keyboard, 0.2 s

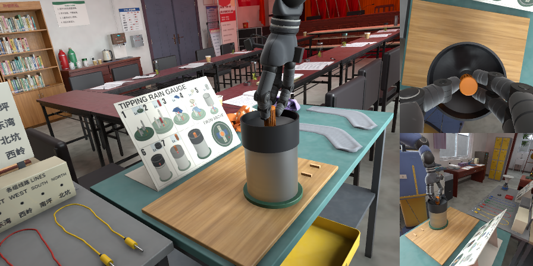R 143 207 670, -18 98 13, 61 0 79, 17, tips 0 -20 176, 15 19 178, -15 20 178. Camera 456, -4 35 94, 99 12 0

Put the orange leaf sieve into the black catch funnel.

> a1 f4 i1 x14
